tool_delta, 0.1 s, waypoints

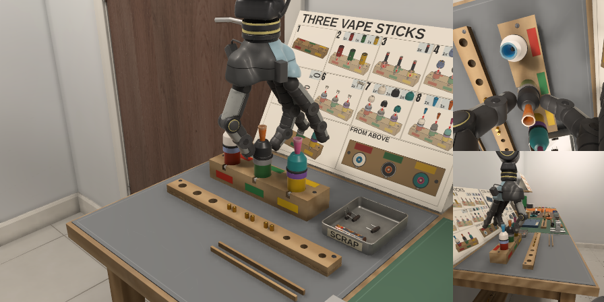R 49 348 796, 1 100 0, 89 -1 46, 31, tips 0 -29 176, 30 106 171, 0 26 178, -30 104 172. Camera 448, -1 42 91, 100 3 0

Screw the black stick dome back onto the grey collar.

R500499500500500427511t500495500i500513490m500505500r500517488
